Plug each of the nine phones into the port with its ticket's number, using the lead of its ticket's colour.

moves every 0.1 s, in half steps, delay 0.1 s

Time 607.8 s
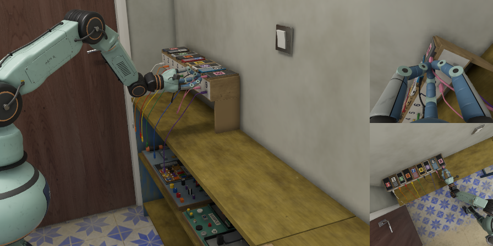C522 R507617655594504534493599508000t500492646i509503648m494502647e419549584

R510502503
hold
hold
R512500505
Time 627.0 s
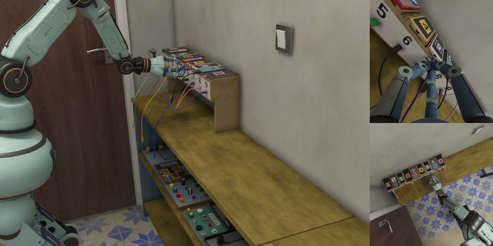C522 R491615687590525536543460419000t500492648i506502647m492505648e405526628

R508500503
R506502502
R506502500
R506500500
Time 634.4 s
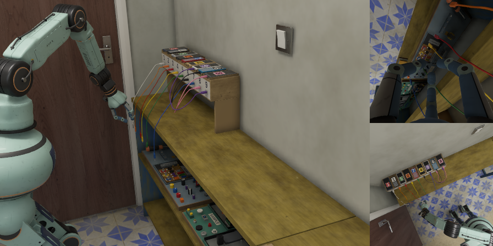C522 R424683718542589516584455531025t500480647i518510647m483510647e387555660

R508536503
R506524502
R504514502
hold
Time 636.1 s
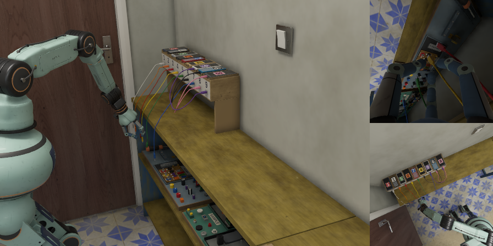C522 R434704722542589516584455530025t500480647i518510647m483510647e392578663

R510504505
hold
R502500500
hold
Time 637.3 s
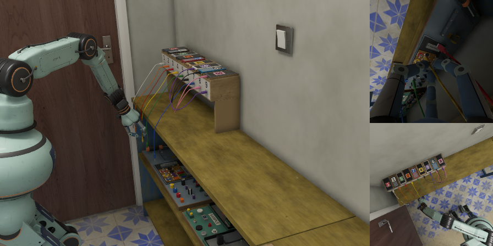C522 R436705723542589517584455530011t500488647i512507647m488507647e393579662

Rt500506500i495497500m505498500
Rt500506500i495497500m505497500
Rt500503499i494497499m505497499
Rt500501499i493496499m506496499
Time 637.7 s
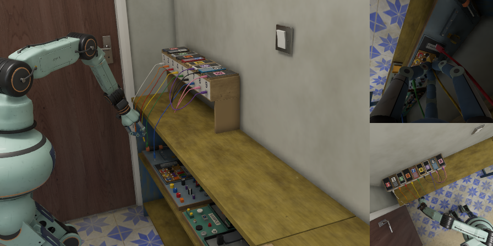C522 R436705723542589517584455530001t500493648i508505648m492505648e393579662

Ri497498498m506496499
Rt500504498i495497497m504498498
Rt500508497i490495494m508496495
Rt500507497i490496495m506496495
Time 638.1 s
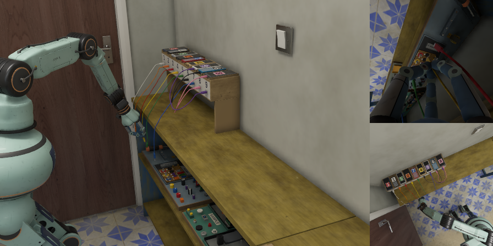C522 R436705723542589517584455530000t500493647i508503649m493504648e393579662

hold
Rm507495496
Ri491495495
hold
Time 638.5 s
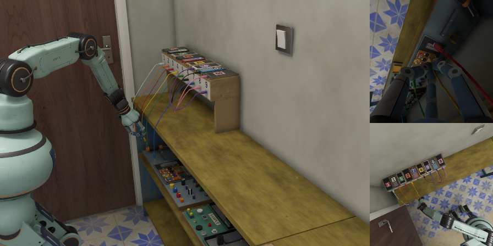C522 R436705723542589517584455530000t500494647i507504648m493504648e393579662

hold
R500498500t500507497i489494494m509495495
R498496500t500507496m509494494
R498492498
R496486498
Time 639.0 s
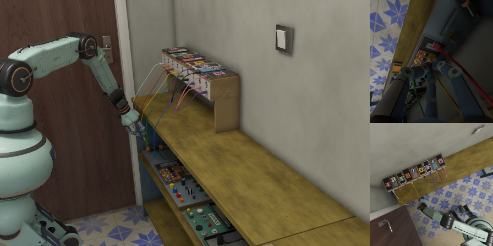C522 R435704723542589517584455530000t500494647i507504648m493504648e393578662

R494480498
R494476498
R496484498i489494494
hold
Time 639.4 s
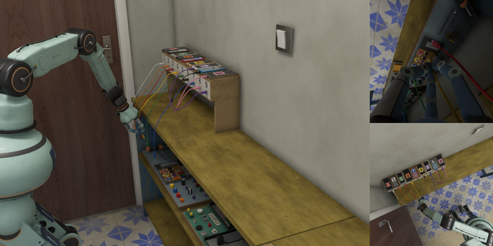C522 R434700723542589517584455530000t500494647i507504648m493504647e392574662

hold
R496492498498496500500
R490480497496490498500
R484466493492484495500
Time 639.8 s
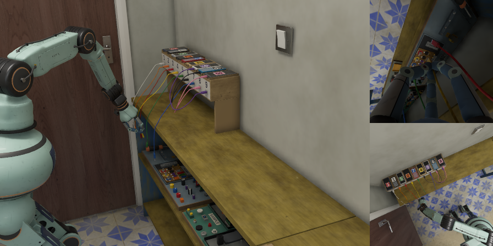C522 R433698722542589517583455533000t500494647i507504648m493504647e392571662

R479454491487476491500
R475440488481468489500
R473430486477462485500
R475426484473458484500
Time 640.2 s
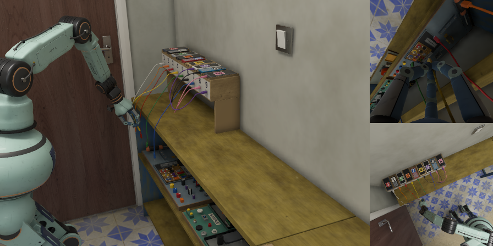C522 R428685720545588516569454556000t500494647i507504648m493504647e388559661

R481426479471454482500
R488430477468452478500
R494434476466452476500
R498438476466452476500
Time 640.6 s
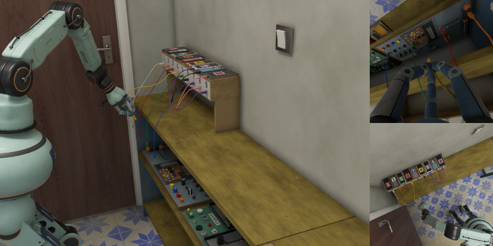C522 R426670715553583514536462585000t500494647i507504648m493504647e384545657

R500438476466452476500
R500440476466452476500
R502440476464452476500
R506438476464454474500
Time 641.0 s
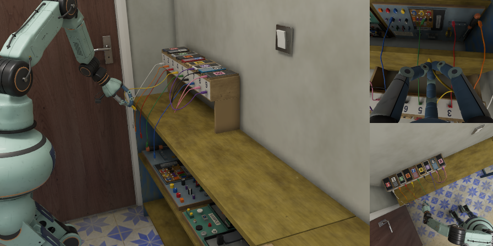C522 R426656710562577515496483599000t500494647i507504648m493504647e381535652

R511440477464456474500
R517440481462456472500
R523440482460460471500
R527440482458462469500
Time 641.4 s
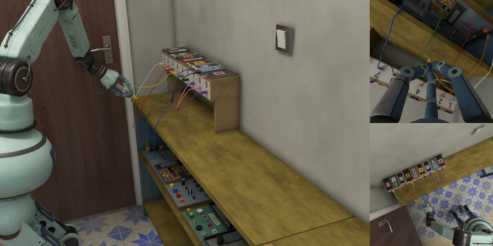C522 R430643706571568517464514592000t500494647i507504648m493504647e379527647

R531440482458462467500
R533442484460464467500
R533442484458464467500
R535444484458464467500
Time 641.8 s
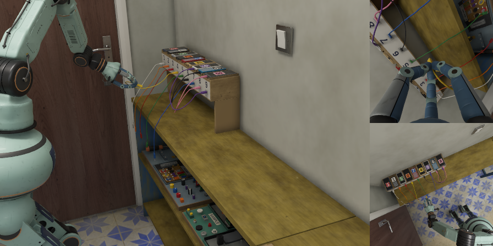C522 R437629702581556519449551569000t500494647i507504648m493504647e379522642

R539446483458464467500
R547454487458470467500
R557460488456474467500
R570468491454478465500
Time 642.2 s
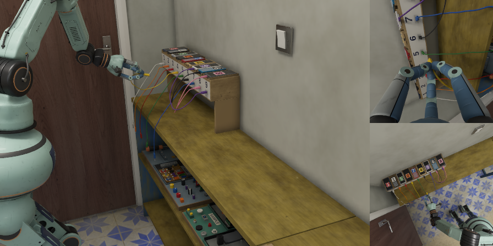C522 R448619699588542524452581534000t500494647i507504648m493504647e382519637

R578476493456482465500
R582486495460486467500
R580492499466490472500
R576498505472492478500
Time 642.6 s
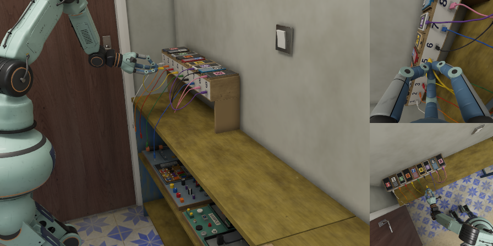C522 R465614698593528523471596502000t500494647i507504648m493504647e390524638

R565500508481494483500
R555502510489496491500
R547504513496498496500
R537506512498500498500
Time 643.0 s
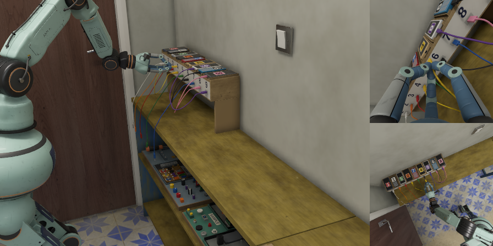C522 R478615700594523523478597492000t500494647i507504648m493504647e396529640

R527504510
R518502507
R512502505
hold
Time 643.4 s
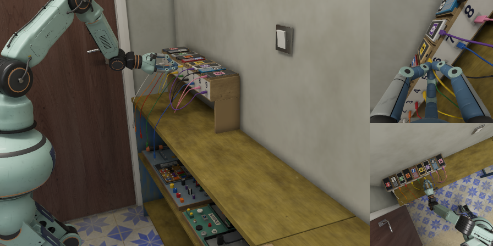C522 R483616702595523523479597491000t500494647i507504648m493504647e398532640

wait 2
R502500500
R504500500502500498500
R506500502502498496500
R508498501502498496500
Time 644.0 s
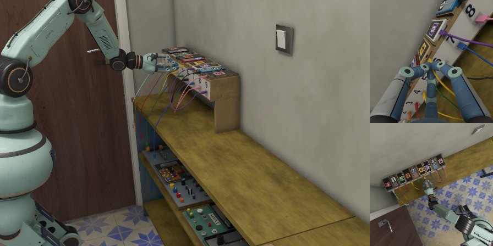C522 R483616702595522524480598492000t500494647i507504648m493504647e399532640

R508498501502500494500
R508500501502500494500
R508502503502498496500
R508500503
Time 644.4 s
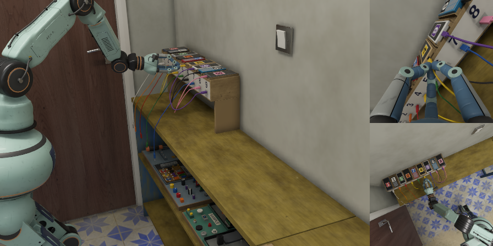C522 R485615703595518525483598493000t500494647i507504648m493504647e400534641

R506502502
R504502502
R504502504
R504500504
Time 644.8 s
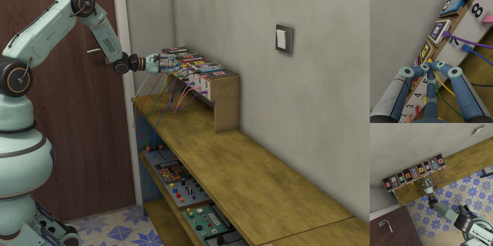C522 R486616703595517525484598493000t500494647i507504648m493504647e401535641

R504500504
R504502502
R504502502
hold
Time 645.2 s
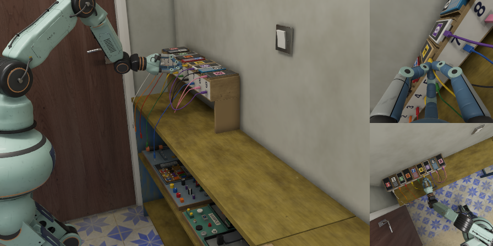C522 R487616704595517525484598493000t500494647i507504648m493504647e401536641

hold
hold
R502500500
R504500500
R506500502
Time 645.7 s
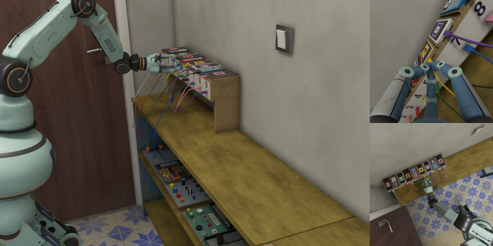C522 R487616704595517525484598493000t500494647i507504648m493504647e401536641

R506500504
R508500503
R510500503
R510500503
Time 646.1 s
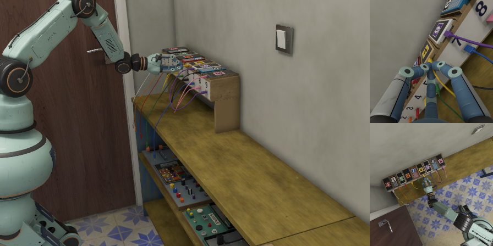C522 R488616704595517525484598493000t500494647i507504648m493504647e401536641

R512500505
R514500505
R514502505t500507497
R514502505
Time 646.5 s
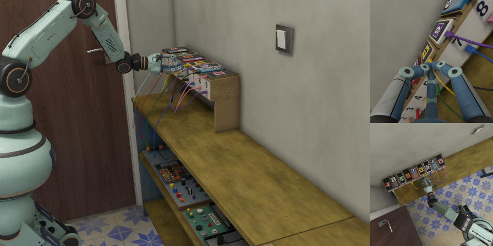C522 R488616705595518525484598493000t500495647i507504648m493505647e402536641

hold
hold
R506502502t500505497i491495494m508495495
R502502500t500497499i498499497m501499498
R502502500t500488500i507504498m493504499
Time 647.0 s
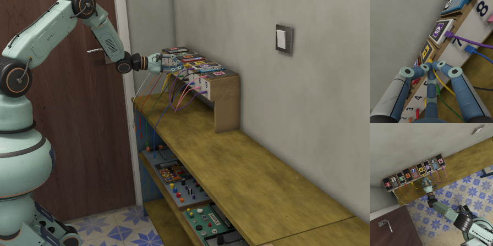C522 R488616704595518525484598493000t500495647i507504648m493505647e401536641

Rt500486500i510506499m490505500
R498498500t500489501i510507500m490506501
R494496498t500495500i506504500
R488486497i502501500m498501500
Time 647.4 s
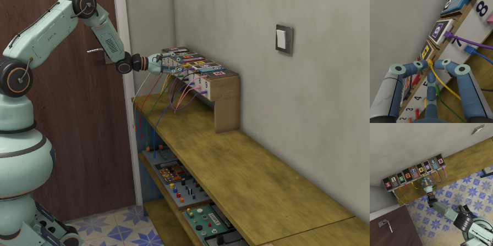C522 R488616704595517525484598493022t500481647i516510646m483510647e401536641

R480474493
R467464488
R461460485
R473474490
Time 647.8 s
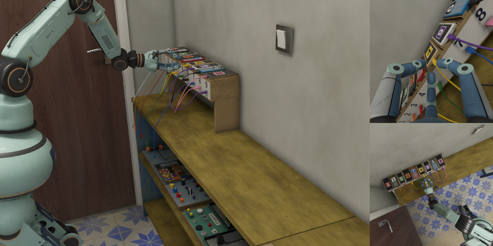C522 R483609702595517525484598493024t500480646i517510646m482510647e397529638

R490490497
hold
R502500500
hold
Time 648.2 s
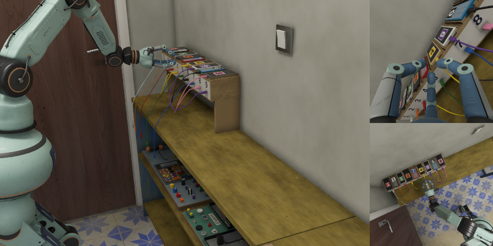C522 R480607702595517525484598493024t500480646i517510646m482510647e396527638

hold
B500502500
B500506500
B501513500
B501519500
